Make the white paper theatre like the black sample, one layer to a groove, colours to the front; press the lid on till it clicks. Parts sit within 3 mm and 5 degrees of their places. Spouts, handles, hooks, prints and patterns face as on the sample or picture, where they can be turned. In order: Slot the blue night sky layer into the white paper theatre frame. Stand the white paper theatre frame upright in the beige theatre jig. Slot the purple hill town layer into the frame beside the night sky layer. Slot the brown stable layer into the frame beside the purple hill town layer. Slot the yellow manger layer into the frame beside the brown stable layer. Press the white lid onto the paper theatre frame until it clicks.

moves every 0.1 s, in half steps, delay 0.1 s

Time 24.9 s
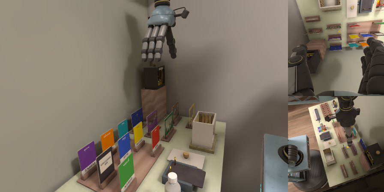C515 R521502412499600500440499420152t500408676i530590678m500590678r470590678e612427342

hold
B495500500
B482500500
B466500500
B453500500
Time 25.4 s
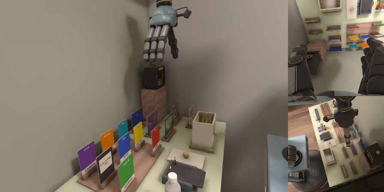C515 R524502410500600499440499420152t500408676i530590678m500590678r470590678e614427340

B448500500
B449500499
B458500499
B472500500
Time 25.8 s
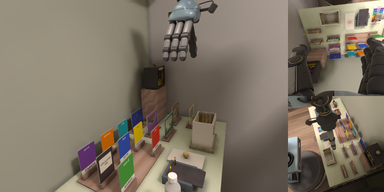C515 R541502397499600500440499420152t500408676i530590678m500590678r470590678e630427328

hold
hold
hold
hold
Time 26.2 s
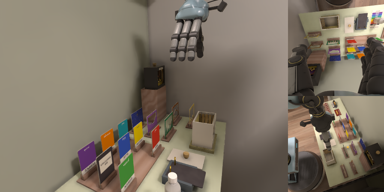C515 R544502394499600500440499420152t500408676i530590678m500590678r470590678e636427324

R501512506498506505500
R498526517497512511500t500504500i500496500m500496500r500496500
R501540530494518517500t500507500i500493500m500493500r500493500
R501548534492522523500t500510500i500490500m500490500r500490500
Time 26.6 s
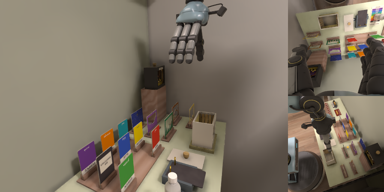C515 R544505396494600498436495423152t500410676i530588678m500588678r470588678e636427324

R503556537493526525500t500510499i500490499m500490499r500490499
R501556534494526526500t500509499i500491499m500491499r500491499
R499552535493524525500i500496500m500496500r500496500
R499546531494520522500t500500499i500498500m500498500r500498500
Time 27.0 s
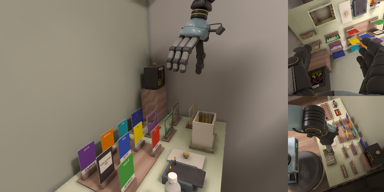C515 R544517404477597495425479437131t500421676i530575678m500575678r470575678e637427324

R501536522496516518500t500499500
R502524515500512512500t500500501
R502510508t500505502i500496501m500496501r500496501
R499504503t500502500i500499500m500499500r500499500
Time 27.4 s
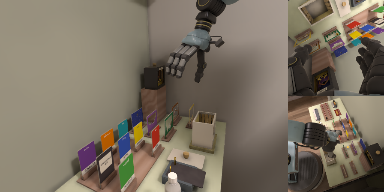C515 R543523408466594496422469446130t500421676i530574678m500574678r470574678e637427325

Rt500504500i500498500m500498500r500498500
Rt500500499i500501500m500501500r500501500
Ri500499500m500499500r500499500
R495504503498504501500t500503500i500496500m500496500r500496500
R487510505498508501500t500507500i500492500m500492500r500492500
R478516510498512501500t500510500i500490500m500490500r500490500
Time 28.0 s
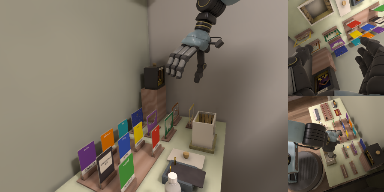C515 R543523408466594496421469447124t500424676i530572678m500572678r470572678e637428325

R472520511497516504500t500511500i500489500m500489500r500489500
R468522516497520504500i500489500m500489500r500489500
R466526517497522504500t500506500i500488500m500488500r500488500
R461526517497522504500t500506500i500488500m500488500r500488500
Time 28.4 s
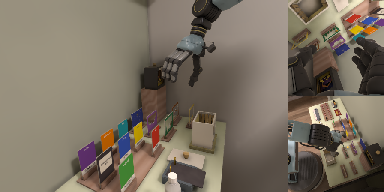C515 R538527411464593498416467456101t500435676i530560678m500560678r470560678e633428329

R461526517497522504500t500507500i500488500m500488500r500488500
R463526516497522504500t500509500i500489500m500489500r500489500
R463526516497522504500t500510500i500488500m500488500r500488500
R463526516497522504500t500510500i500488500m500488500r500488500
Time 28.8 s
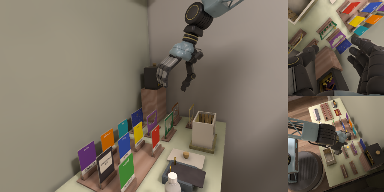C515 R530533415462593502411464471081t500441676i530546678m500546678r470546678e628429333

R461526517497522504500t500510500i500488500m500488500r500488500
R461526517497524504500t500510500i500488500m500488500r500488500
R462526519497524504500t500511500i500488500m500488500r500488500
R464526518497522504500t500512500i500488500m500488500r500488500
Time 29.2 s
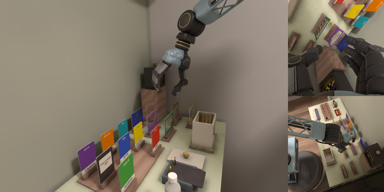C515 R521539419461592506408462489053t500454676i530530678m500530678r470530678e620430339

R464526518497522504500t500512500i500494500m500494500r500494500
R463526516497522504500t500513500i500494500m500494500r500494500
R461526517497522502500t500513500
R461526517497522504500t500513500
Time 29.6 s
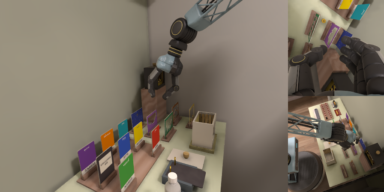C515 R514544422461591510408460503033t500465676i530522678m500522678r470522678e615432342

R460528515497522504500t500504499i500497499m500497499r500497499
R463526516497522504500t500510496i500493498m500493498r500493498
R464526518497524504500t500503500i500499500m500499500r500499500
R463526516497524504500t500504499i500499500m500499500r500499500
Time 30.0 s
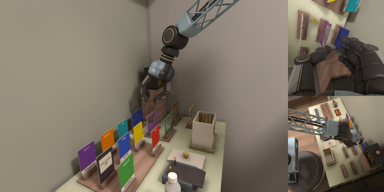C515 R506550426461591514411459519019t500476675i530517678m500517678r470517678e608434346

R463526516499522503500t500509498i500497499m500497499r500497499
R463524516498520501500t500500501i500502500m500502500r500502500
R468522516497518504500t500499501
R475518512497516504500
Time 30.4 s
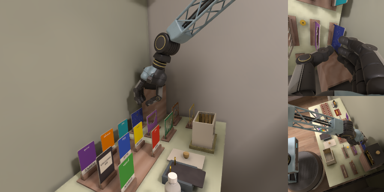C515 R498555430462591518416458534009t500483674i530515677m500515677r470515677e599437349

R480514509499512503500
R484510504500510500500
R490508506500508500500
R493504504
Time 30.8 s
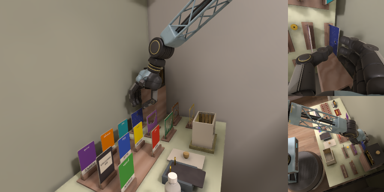C515 R493558432463591520420458543015t500480675i530518678m500518678r470518678e594440350

hold
R500500500
hold
R500502500t500501500i500499500m500499500r500499500
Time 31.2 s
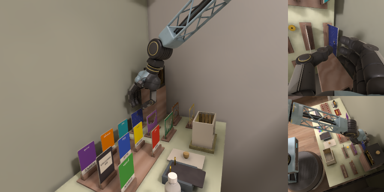C515 R493559432463591521421458544015t500479675i530518678m500518678r470518678e593440350

R494514501i500501500m500501500r500501500
R485526502t500504499i500499500m500499500r500499500
R480534505t500502500i500498500m500498500r500498500
R480536502i500499500m500499500r500499500
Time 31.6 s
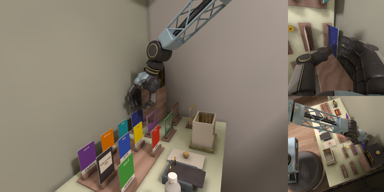C515 R491563433463591521421458544014t500481675i530518678m500518678r470518678e590442352

R483534503t500500501
R485526502
R492516502t500503499i500499500m500499500r500499500
Rt500501499i500501500m500501500r500501500
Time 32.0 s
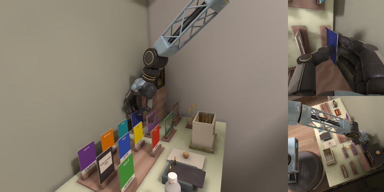C515 R487569433463591521421458544012t500482676i530517678m500517678r470517678e586444354

Rt500499500i500499500m500499500r500499500
Rt500500501
Rt500503501i500496501m500496501r500496501
hold
Rt500505500i500496500m500496500r500496500
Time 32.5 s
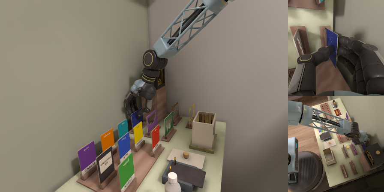C515 R487569433463591521421458544010t500483676i530516678m500516678r470516678e586445355

Rt500505500i500494500m500494500r500494500
Rt500505500i500494500m500494500r500494500
Rt500501500i500495500m500494500r500494500
Rt500503498i500500499m500499499r500499499
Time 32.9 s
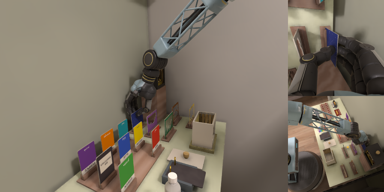C515 R487569433463591521421458544001t500487676i530510679m500511679r470511679e586445355

Rt500506497i500500498m500499498r500499498
Rt500507496i500500498m500499498
Rt500508497i500498499m500497498r500497498
R500496500t500506498m500496499
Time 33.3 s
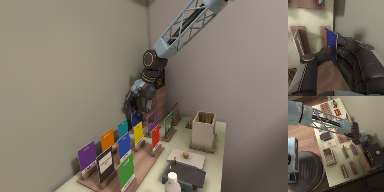C515 R487569433463591521421458544000t500488676i530509677m500511678r470511678e586445355

R500480500
R500462500
R500446500t500506498
R502438499
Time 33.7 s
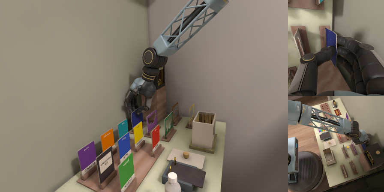C515 R487566433463591521421458544000t500488676i530508677m500510678r470510678e587444354

R509426495
R520414491
R539412483i500498500m500496498r500499500
R554422474
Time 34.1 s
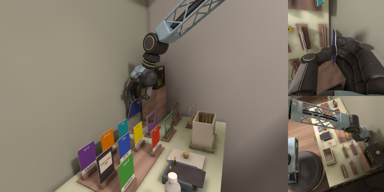C515 R489551432463590521421457544000t500489676i530508677m500511678r470509677e594439349

R570440465496500493500
R580458459491500484500
R587476455489500481500
R591490453489500481500
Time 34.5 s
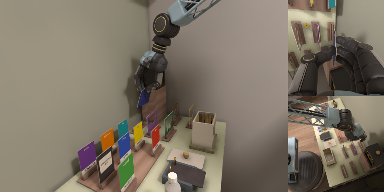C515 R503538425467592519419462545000t500489676i530507677m500511678r470509677e607433341

R594498454490500483500
R592502455491500484500
R594502454492500486500
R593504452492500486500
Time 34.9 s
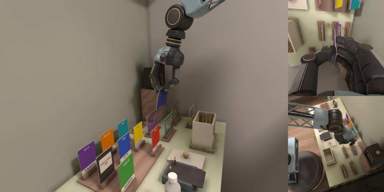C515 R522536416477596513416474547000t500489676i530507677m500511678r470509677e619430335

R594504454492500486500
R592504455492500486500
R586504456492500486500
R574504461492500486500
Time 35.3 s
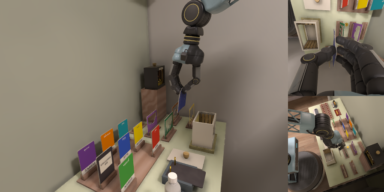C515 R541537406485599509414483548000t500489676i530507677m500511678r470509677e632428328

R557502470494500490500
R538502481496500493500
R519502489
R505502497
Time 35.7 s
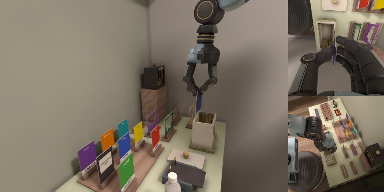C515 R554537399491600505413490548000t500489676i530507677m500511678r470509677e640427324

Ri500499499r500500501
hold
hold
R498502497
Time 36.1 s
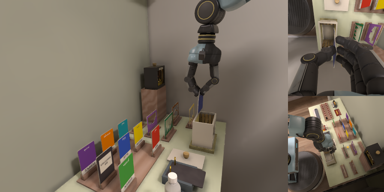C515 R555537399492600505413491548000t500489676i530507677m500511678r470510678e640427324

R498506492497500499500
R497508490
R497508490m500495499r500498499
R498506492498502501500
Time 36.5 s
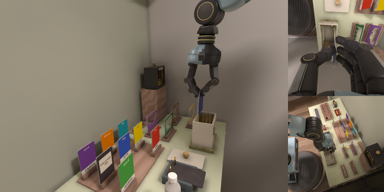C515 R554538398493600504413492548000t500489676i530507677m500511678r470510679e640427324

R497506495
R499508498
R499510498
R500510500
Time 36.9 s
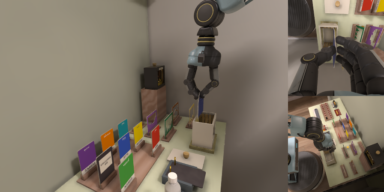C515 R554540396492600503413492549000t500489676i530507677m500510678r470509678e639427324

R500512500
R500512500
R500512500
R500512500
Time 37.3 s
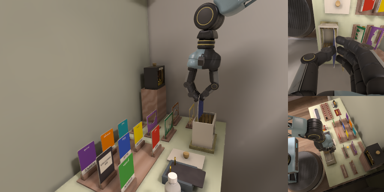C515 R554542396492600503413492549000t500489676i530507677m500510678r470509678e638427325

R500512500
R500512500
R500512500
R500498500
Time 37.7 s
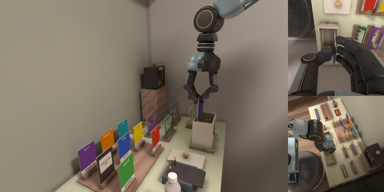C515 R553545396492600503413492549000t500489676i530507677m500510678r470509678e637427325

R501492502
hold
hold
hold
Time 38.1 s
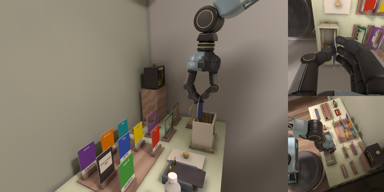C515 R554544397492600503413492549000t500489676i530507677m500510679r470509678e638427325

hold
R500502500
R500506500
R500510500502500499500m500494498
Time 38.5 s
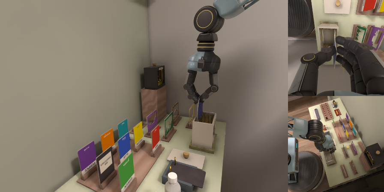C515 R554544396492600503413492549000t500489676i530507677m500510679r470509678e638427325

R500510500
R502506499
hold
hold
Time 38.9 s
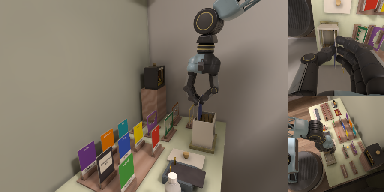C515 R554546396493600504413492549000t500489676i530507677m500510679r470509678e637427325

hold
R498520501t500503499m500497499r500499500
R498538501t500501500m500499500r500499500
R498554501t500499500i500501500m500501500r500501500
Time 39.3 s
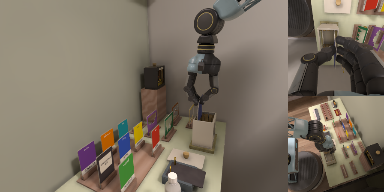C515 R554547396493600504413492549000t500489676i530507677m500510679r470509678e637428326

R500556500500502500500
R500550500t500498500i500502500m500501500r500502500
R502538499i500501500m500502500r500502500
R502518499t500496500i500504500m500504500r500504500
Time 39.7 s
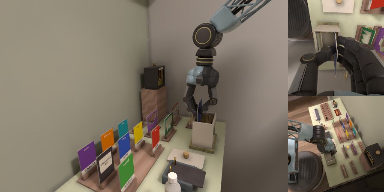C515 R553558396493600503414492550000t500488676i530509677m500511679r470510678e631428329

R500506500t500493500i500507501m500505500r500505500
Rt500494500i500507501
Rt500497500i500504501r500503500
R498496501m500500499
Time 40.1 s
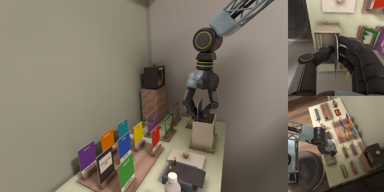C515 R553561396493600504414492550010t500483676i530514678m500516679r470515678e630428329

R491484505
R477474513t500499500i500502500m500501499r500502500
R454478528t500498500i500503500m500503500r500503500
R431490541t500498500
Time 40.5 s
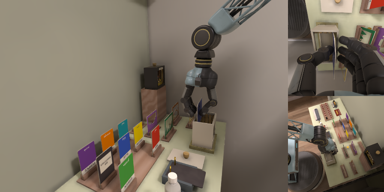C515 R551558398493600504414492550011t500481676i530516678m500516678r470516678e629428330

R417502549501498502500t500498500
R416510550
R417512552
R417514552503500501500
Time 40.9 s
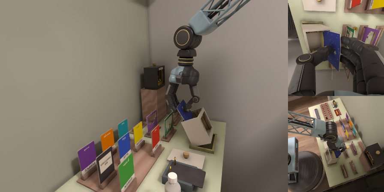C515 R536557407493600504413492549016t500479676i530519678m500519678r470519678e615431337

R416512550
R417512549
R424512545502498503500
R435510539
